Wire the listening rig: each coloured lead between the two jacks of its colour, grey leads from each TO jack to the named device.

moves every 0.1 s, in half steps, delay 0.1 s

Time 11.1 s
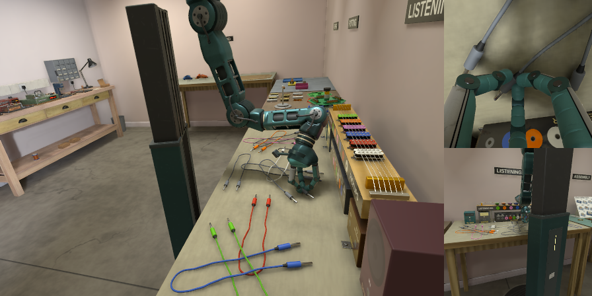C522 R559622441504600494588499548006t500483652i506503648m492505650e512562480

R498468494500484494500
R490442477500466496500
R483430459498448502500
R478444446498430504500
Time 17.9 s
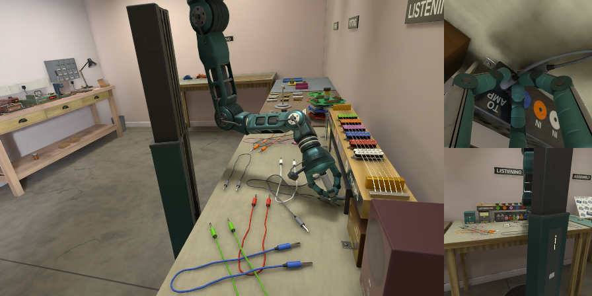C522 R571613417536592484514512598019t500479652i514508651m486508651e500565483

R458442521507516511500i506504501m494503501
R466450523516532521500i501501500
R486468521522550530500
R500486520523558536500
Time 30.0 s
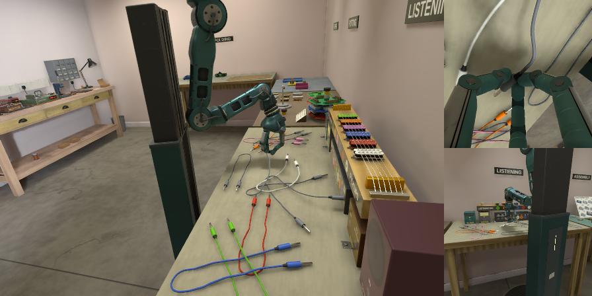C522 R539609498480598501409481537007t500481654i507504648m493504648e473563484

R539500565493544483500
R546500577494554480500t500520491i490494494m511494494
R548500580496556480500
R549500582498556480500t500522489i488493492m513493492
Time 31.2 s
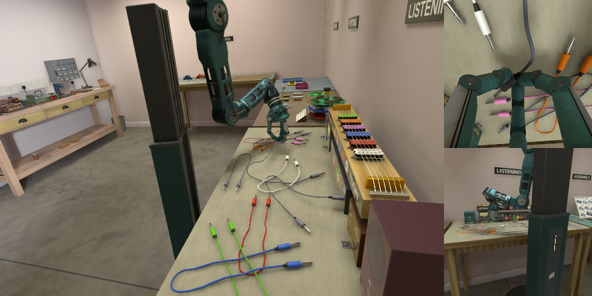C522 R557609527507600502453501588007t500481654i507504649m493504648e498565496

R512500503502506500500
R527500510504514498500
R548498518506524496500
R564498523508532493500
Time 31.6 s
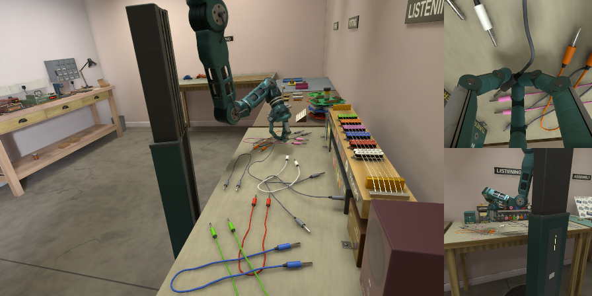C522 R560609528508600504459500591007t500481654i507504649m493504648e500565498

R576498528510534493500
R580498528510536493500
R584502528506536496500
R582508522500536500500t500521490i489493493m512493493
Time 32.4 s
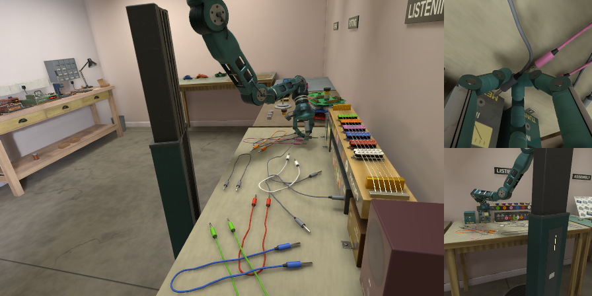C522 R590613536509600500508500600006t500481654i507504648m494504648e532550517

R508506495t500522488i488493492m513493491
Rt500519491i492495495m509495495
R498500500500500500500
hold
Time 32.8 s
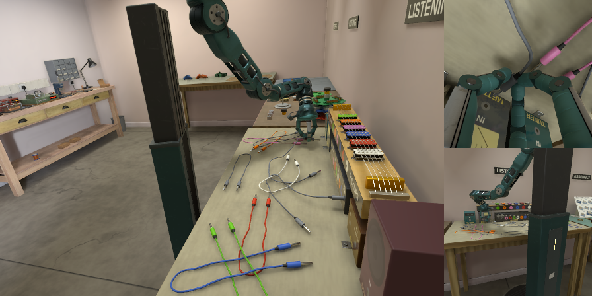C522 R591614535507600498512501599007t500481654i507504648m494504649e535548518

hold
hold
hold
hold
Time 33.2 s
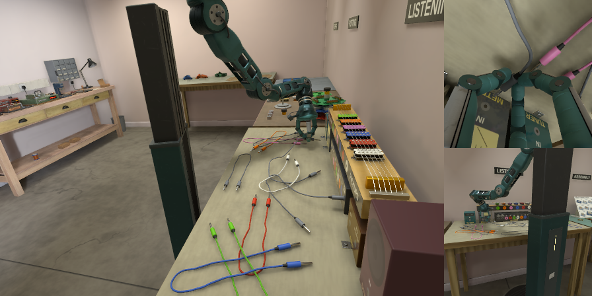C522 R591614536507600498512501599007t500481654i507504648m493504649e535548518

hold
hold
R508502497497500492500
R518504495495498486500
R527506492495496482500
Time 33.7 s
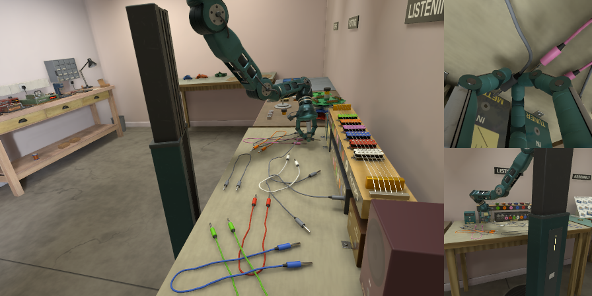C522 R592614535509600497512502599007t500481654i507504648m493504649e534548518

R533506489494496480500
R533504489497498486500
R529502492
R528498494
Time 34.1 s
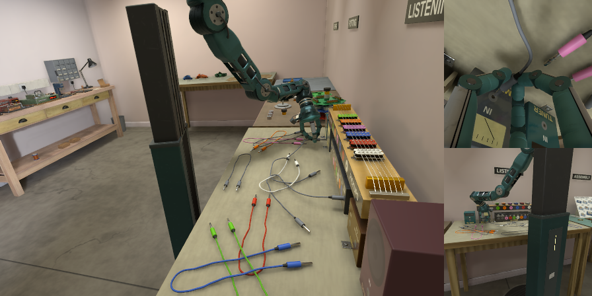C522 R599615533521598494510504599007t500481654i507504648m493504649e535548518

R524498494500500502500
R514498495
Rt500520490i490494494m511494493
Rt500522489i488493492m513493492
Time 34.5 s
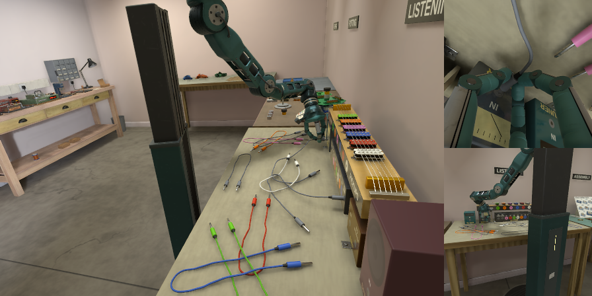C522 R603615532520598494510504599007t500481654i508504649m494504649e538545519

Rt500524487i486492490m515492489
Rt500525487i485491490m516491489
hold
Rt500520490i488493492m513493491
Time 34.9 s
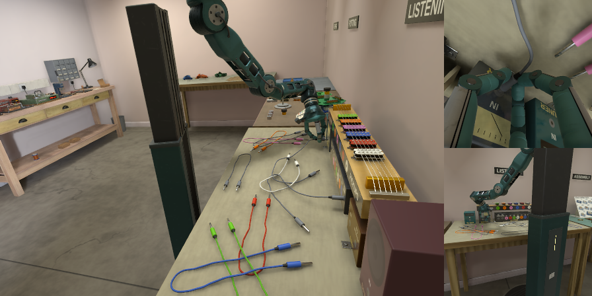C522 R603615532520598494510504599007t500481654i507504648m494504648e538545519

Rt500508497i495497497m505497497
R498500500t500499500i501500500m499500500
Rt500499500i501501500
R498500500500500498500t500499499i502501500m498501500
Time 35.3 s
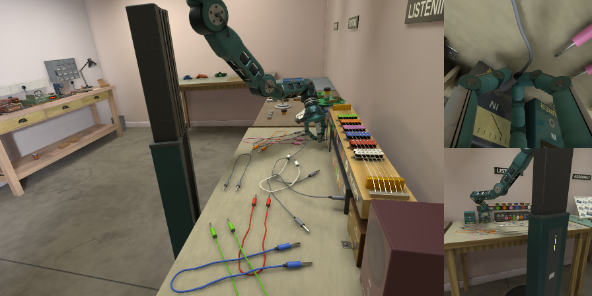C522 R602615532520598495510504599009t500479655i508505649m493504649e538546519

R498500500498500494500t500499499i502501500m498501500
R496500500493500489500t500498499i502501500m497502500
R496500500491502483500i502501500
R494502502490502481500t500499500
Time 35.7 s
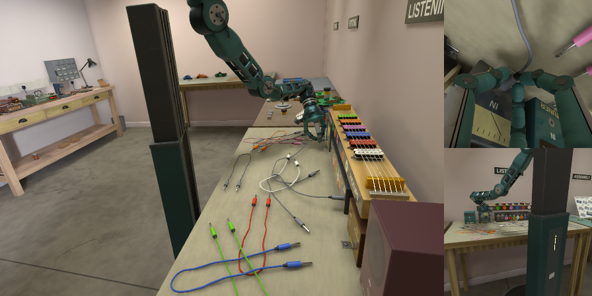C522 R602615532526596492510506599014t500477654i510506649m491505649e535548519

R496504502488502479500
R496506502488500479500m499500501
R498504500493500487500t500502499i503502502m497502502
R500502500498500494500t500503499i504502503m495503503
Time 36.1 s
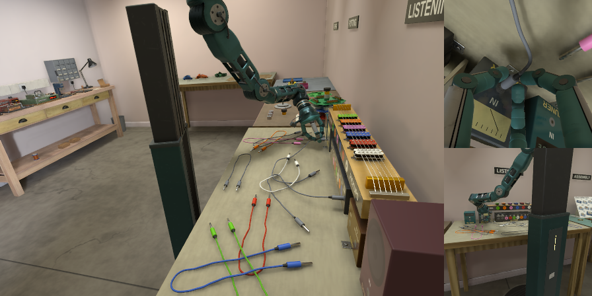C522 R602616532539591484512512598016t500476654i511506649m489506649e530550520

Rt500503499i505503503
R500500500m496502502
Rt500504499i501500501m500500501
Rt500507499i497499501m503498501
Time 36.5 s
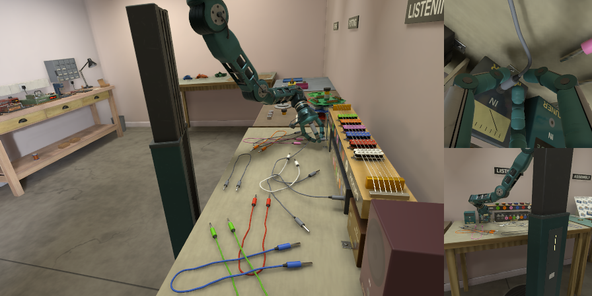C522 R602615532540590484513512598022t500479653i516509652m484509652e530550520

R500500498500498502500t500501500
Rt500499500i496498500m504498500
Ri496497500m501500500
Ri496497500
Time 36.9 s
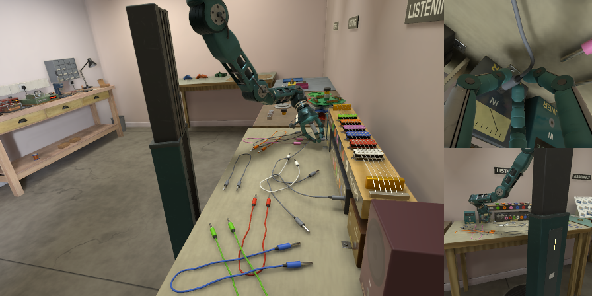C522 R602615532539591484512512599016t500480653i513507652m487507653e530550520

Ri496497500
Ri495497500
Rt500505498i495497497m505497497
R504498502502500504500t500513494i487493491m514492492
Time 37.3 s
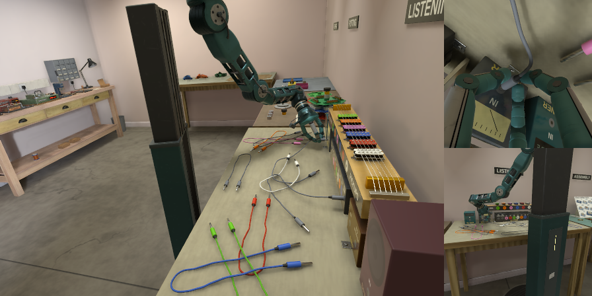C522 R602615532539591484512512599014t500480653i509505653m487507653e530550520

R508498501502502506500t500513494i487492490m515492491
R514498499t500514494i486492491m514492492
R520498496t500516492i483490488m516490489
R524498494500500500500t500518491i481489486m519489487
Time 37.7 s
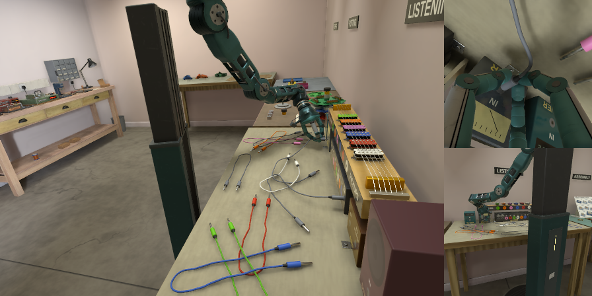C522 R603615532536592485512512599008t500482652i507504651m491505650e533548521

R526498494t500520489i478487483m521488485
R524498494t500522488i476486481m523487483
Rt500523487i475485479m524486481
Rm524486482
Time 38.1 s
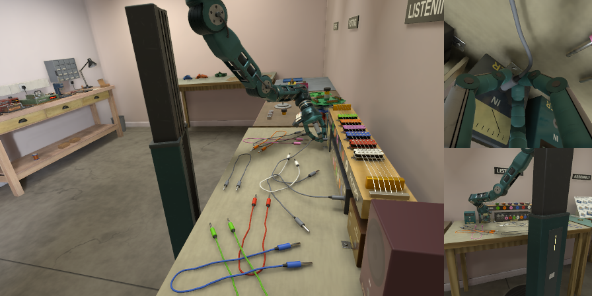C522 R605616532536592485512512599007t500482652i507504651m492505650e535546521

Ri475486480
hold
hold
hold
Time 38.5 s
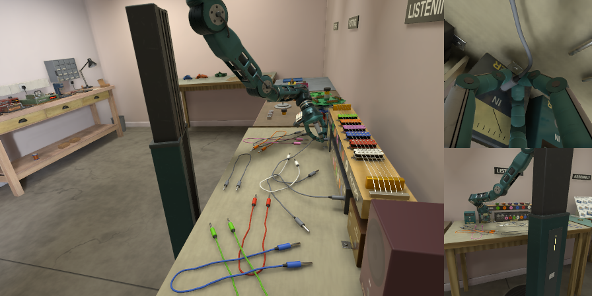C522 R605616532536592485512512599007t500482652i507504651m492504650e536546521

R516498497
R520498494
R518498495
hold
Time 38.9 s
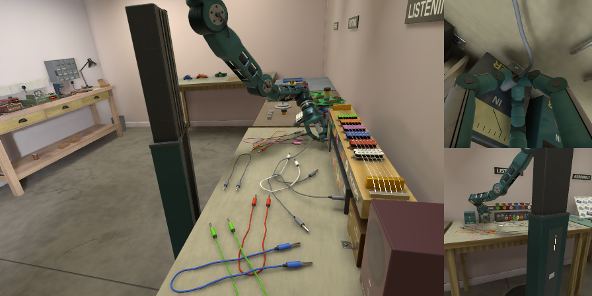C522 R606616532535592485512512599007t500482652i507504651m492504650e537545521

hold
R508498497t500521489i478487483m521488485
R498498500500500500500t500511495i491495493m509495494
R496496502t500500499i507504500m494503501
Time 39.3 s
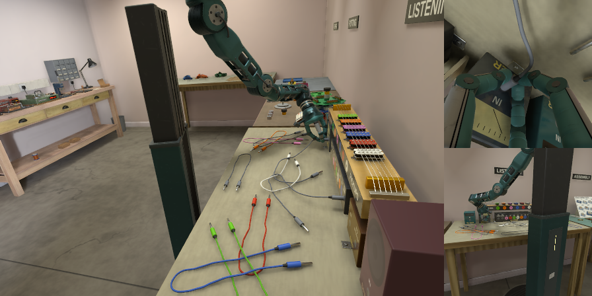C522 R606616532536592485512512599007t500482652i507504651m492505650e536546521

R492492503t500496500i513507501m489506502
R479472508i514508502m488507502
R463452511t500497500
R448440496498494502500t500499501i503502501m496502501
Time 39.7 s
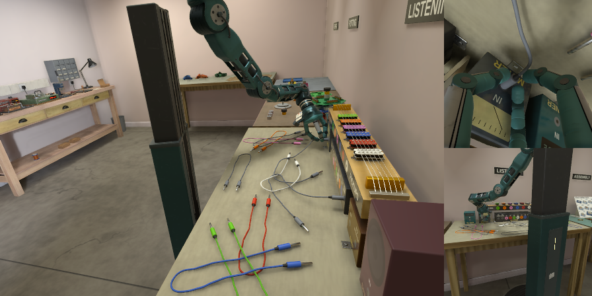C522 R603612533535592485512512599026t500478652i518511652m482510652e531549520

R442440475498486506500m500500501
R451460436497476512500
R464482402495470518500
R471496386494466521500
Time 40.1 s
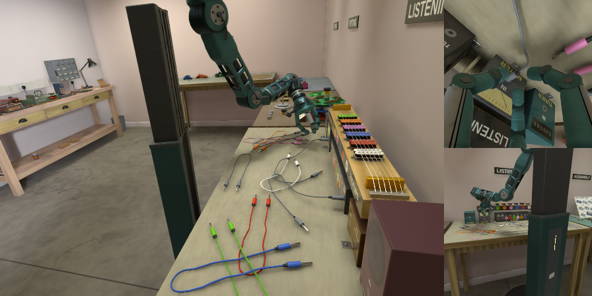C522 R593602525532594488499513599029t500477653i520511652m480511653e520558509

R473498386495464518500
R473500388495464516500
R473500388497464516500
R473500388497464516500
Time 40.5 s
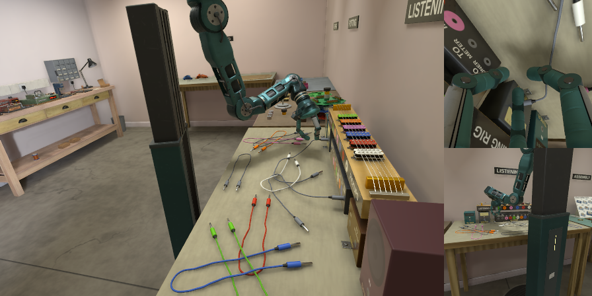C522 R587602502522597492473514595029t500477653i520511652m481511653e509563496

R473498388499462516500
R473498388499462516500
R473498392499464514500
R479500411499470510500
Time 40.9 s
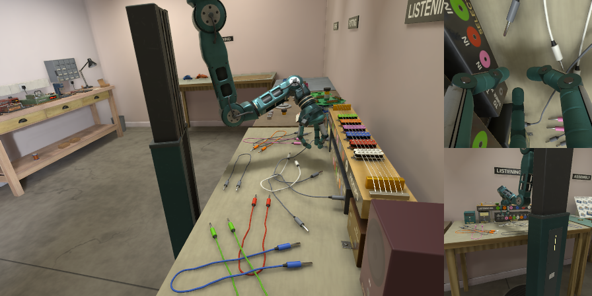C522 R581601479512599497447509585029t500477653i520511652m481511653e501565490

R485500439501478508500
R492500469
hold
R500500500498500500500
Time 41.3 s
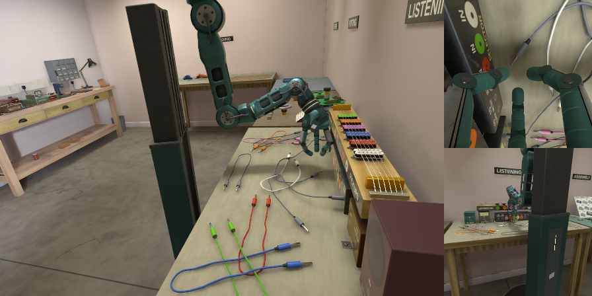C522 R578601467507600499436505577029t500477653i520511652m481511653e500565489

hold
R498504500
R494522496500498500500
R485546489500496500500
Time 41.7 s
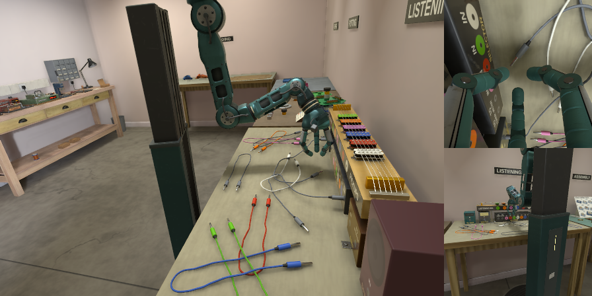C522 R578602468507600498436506577029t500477653i520511652m481511653e499565489

R477576484500494500500
R474594480500494500500
R479582486
R489554493
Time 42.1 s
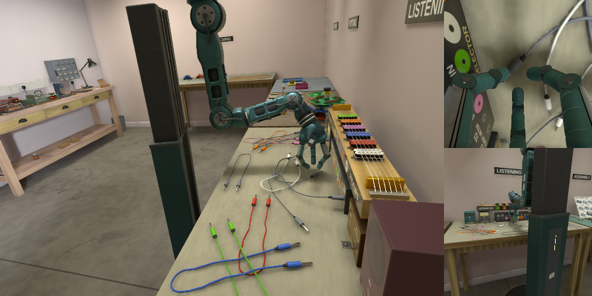C522 R574618464507600499433505574029t500477653i520511652m481511653e493565489

R498526498
hold
hold
Rt500504500i499499501m503498500
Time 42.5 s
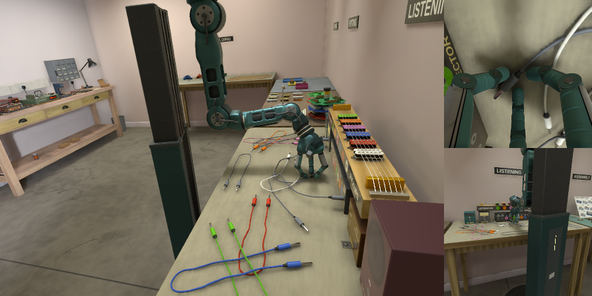C522 R573622464507600499433506574028t500477653i519511652m481511653e492565489

R500506500t500506500i497498501m505497500
Rt500506500
R502508500t500506499i497498500m506497499
R502510502t500501499i496498500m506497499
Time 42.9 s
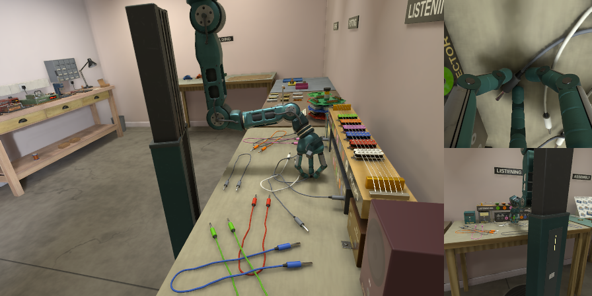C522 R573622464507600498433506574020t500483653i517510652m484509653e492565489

Rm501499499
Ri497498501
Ri497498501
Rt500504498i498499499m504498498
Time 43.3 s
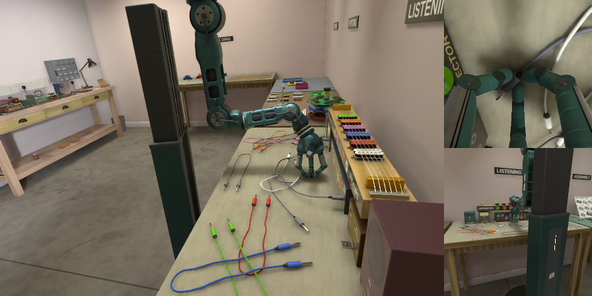C522 R573622464507600499433506574017t500482653i514508651m486508652e492565489

Rt500511495i490494494m514492493
R502508500t500518491i482489488m522488487
R502502500t500520490i480489487m522487486
R500480500t500519490m521488486
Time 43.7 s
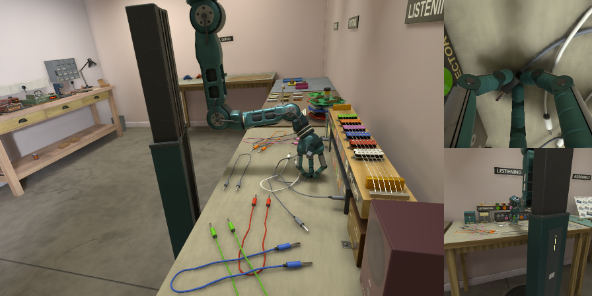C522 R573623464507600498433506574010t500483652i509505649m490506650e492565489

R500454506500504500500
R498434530500524500500
R497432562502548500500t500518491i488493492m514492490
R497452587504570500500t500520490i486492490m516491488
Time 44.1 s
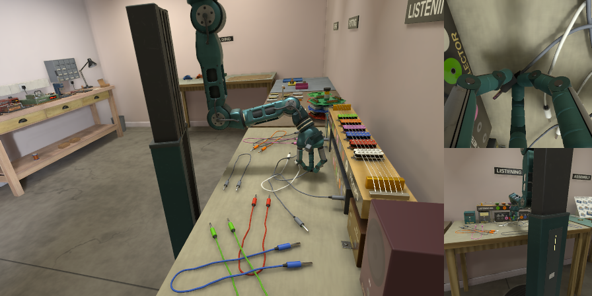C522 R573613468507600498442506581007t500482652i507504648m492504649e494565489

R498476600506582500500m517490487
R506496602506586500500
R517508591506580500500
R530522556504554500500
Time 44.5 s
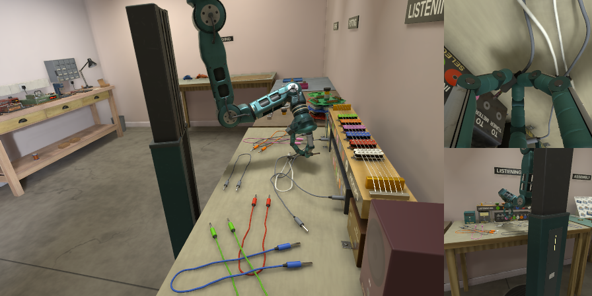C522 R573609487508600497494503600007t500482653i507504648m492504649e506564493

R536528521502526500500
R526522502502508502500
hold
Rt500515493i491495495m511494493
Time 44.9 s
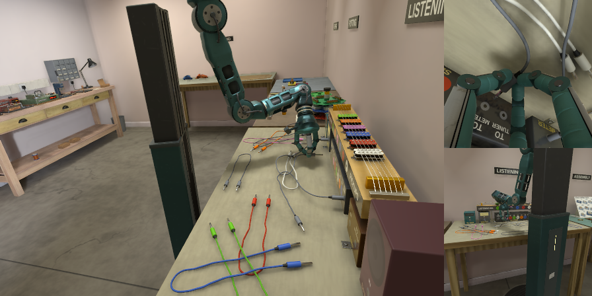C522 R579614492507600497512502599007t500482653i507504648m492504649e513562495

Ri492495495
R502500500
R521502492500498498500
R541504487502496498500
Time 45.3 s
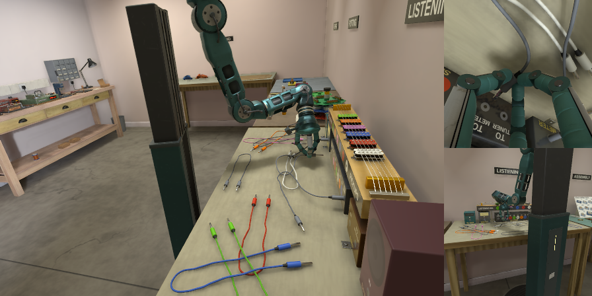C522 R579614492507600498512502599007t500482653i507504649m492505650e514562495

R547504486
R541502489500500498500
R533498491498500496500
R525496492498500496500
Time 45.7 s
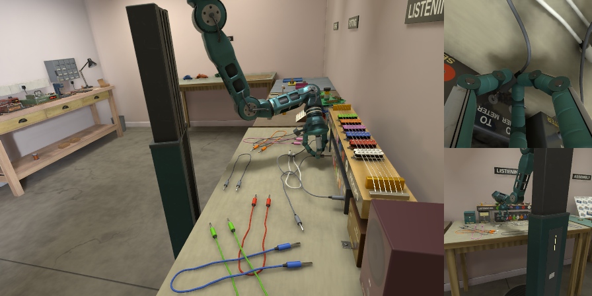C522 R588614489508600498510501599007t500482653i507504649m492505650e521560495

R514498495500500496500
Rt500516492i490494493m512493492
Rt500518491i488493492m514492491
Rt500520490i486492490m516491489
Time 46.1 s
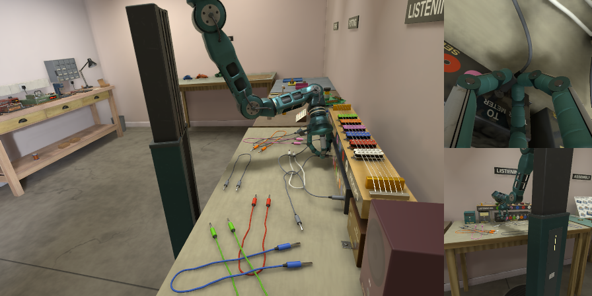C522 R590614488510599498510501599007t500482653i507504649m492505650e522560495

Rt500516492i489493492m513492491
R500498500t500506498i496498498m505497498
R498498500t500499500i501500500m499500500
R498500500500500498500t500499500i501501500m499501500
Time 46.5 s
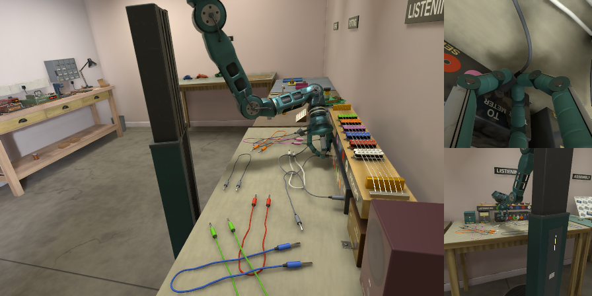C522 R590614488510599498510501599008t500481653i507504649m492505650e522560495

R498502500498500496500t500498500i502501500m498501500
R496502502495500490500t500499499i502501500m498501500
R496502502493500483500t500499499
R494504502488500475500
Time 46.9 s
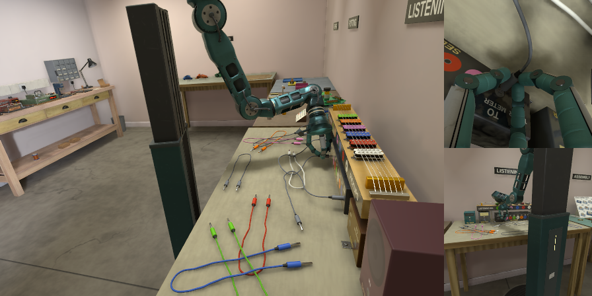C522 R590614488515599496510503599012t500479653i509505649m490506650e518561495

R494504502486500471500
R494506502486500469500t500501500
R496508502488502471500
R496506502492500481500
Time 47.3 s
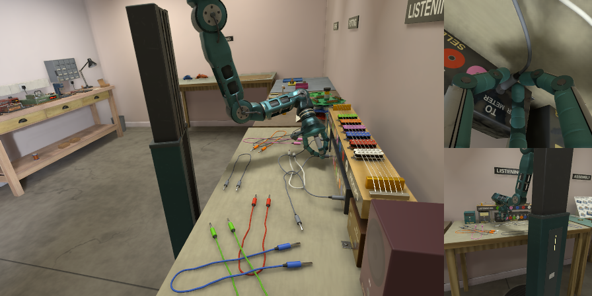C522 R590615489535593486512510599013t500479652i510506649m489506650e508564495

Rt500501500
hold
hold
R502500500i506503504m500500503
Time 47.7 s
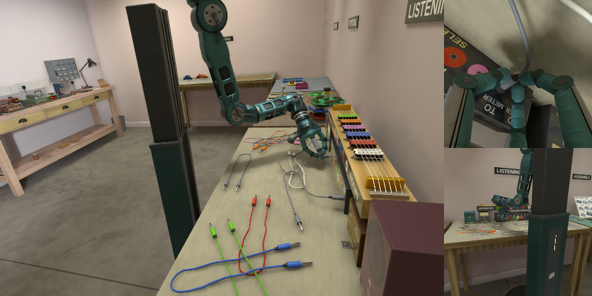C522 R590615489540590484512512599013t500479653i510506649m489506650e506564494

R504500498500498502500
Rm501499502
Rm504497500
R500500500t500505498i494497497m506496496
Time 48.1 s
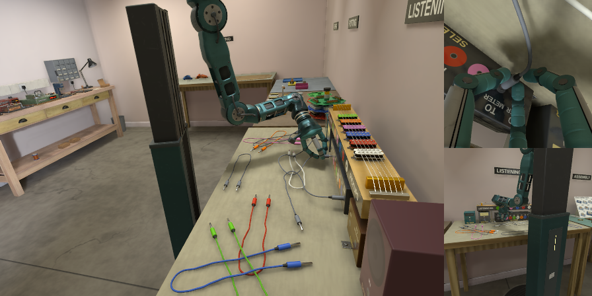C522 R590615488540591485511512599017t500479653i515509653m490506653e506564494

Rt500514493i483490490m516491489
Rt500521489i475486483m524486481
Rt500521489i481489487
R502498502500502504500t500518492i485491490m520489486
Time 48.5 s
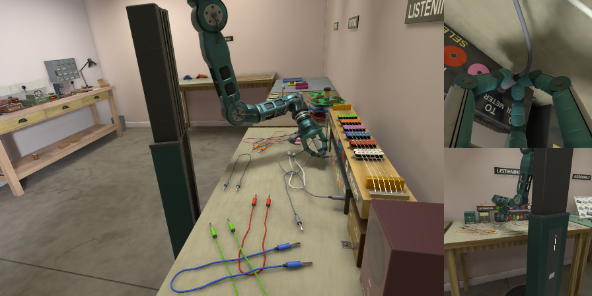C522 R590615488540591485511512599007t500481652i507504649m493504651e506564494

R506498502502502506500t500516493i487493492m517490488
R512498499
R520500496500500502500t500518491i486492490m519489486
R524500496t500520490i483490488m521488484
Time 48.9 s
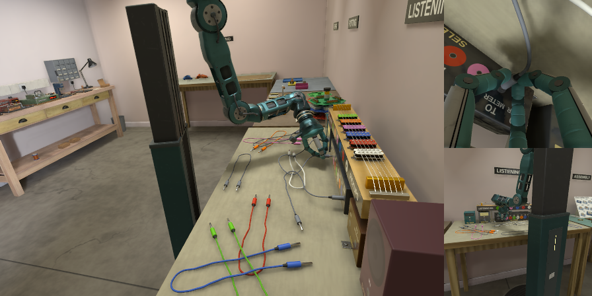C522 R591615488536592485512511599007t500481652i507504649m493504651e510563495

R526498494t500522488i480489485m523486481
R522498494t500523487i479488484m524486480
hold
hold
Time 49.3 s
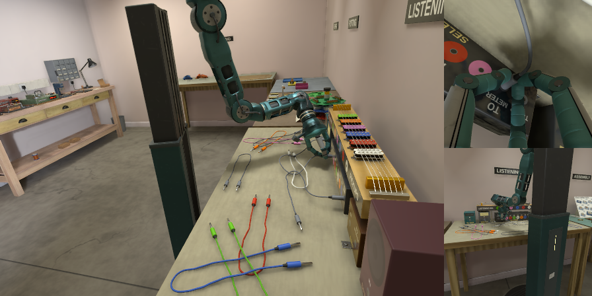C522 R593615488536592485512512599007t500481652i507504649m493504650e512563496

hold
R516498497
R520498494
hold
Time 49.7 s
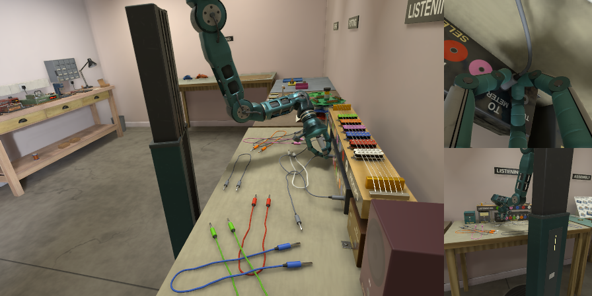C522 R594615488535592485512512599007t500481652i507504649m494504650e513563496

R518498495
hold
hold
R508498497500500498500t500512495i489494493m513493492
R500498500t500499500i499500500m501500500
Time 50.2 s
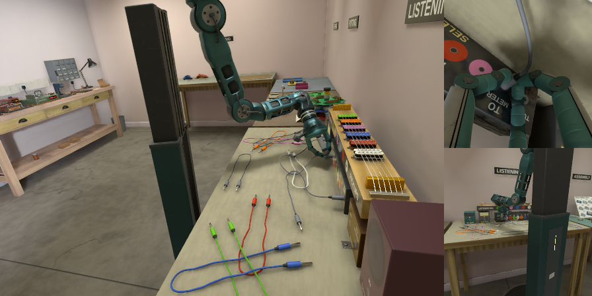C522 R594615488535592485512511599007t500481652i507504649m493504650e513563496

R496498500i501500500m499500500
R492492503t500499500i501501500m499501500
R480474506t500499499i502501499m499501499
R465454509t500498499i502501500m498501499
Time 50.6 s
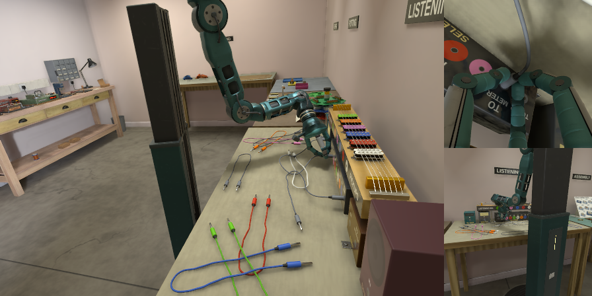C522 R592613488536592485512511599011t500479652i509505649m492505651e510563495

R446440498502506502500i506504501m494503500
R436440477506514504500t500499501i507504503m491505502
R439460433510528505500t500501501i507504503m492505502
R446486394512540505500i505503502
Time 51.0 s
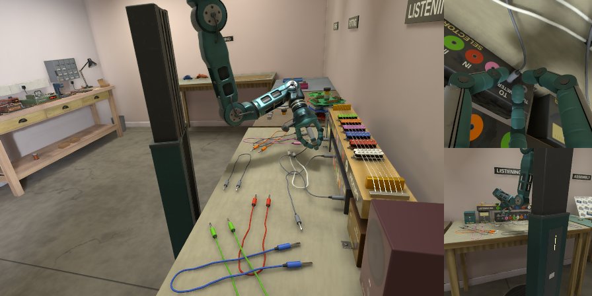C522 R580602483533593485522508597023t500477652i515509651m484509652e503565493

R450502372514548505500i504502501m497502501
R450504370514550505500
R450504372513550507500
R450502372511550507500
